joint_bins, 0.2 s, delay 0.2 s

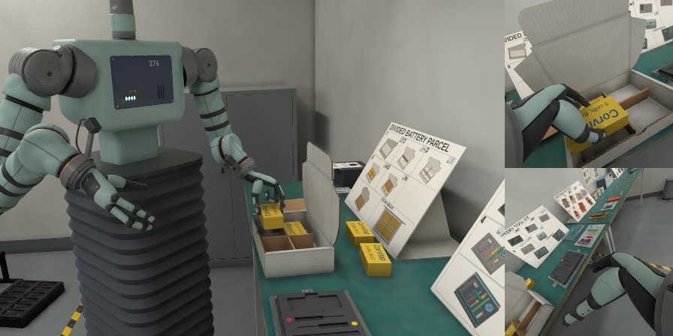R joints -3 29 10 128 74 -83 99, 410 -250 226, 27 84 -47, 81 -47 -36, 81, tips 13 -10 103, 18 89 104, 3 90 105. L joints 3 19 -38 121 8 -102 130, 387 133 92, 35 -31 -88, -67 -74 -1, 30, tips 12 -11 104, 12 -68 105, 6 -38 53. Torso joints 327. Base. Camera 1018 -649 463, -64 73 -25, 76 65 -4

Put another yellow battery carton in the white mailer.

128 128 128 128 128 128 128 255 128 128 128 128 128 128 128 128 128 129 130 125 120 124 136 131 44 128 128 128 128 128 128 128 128 128 128 128 128 128
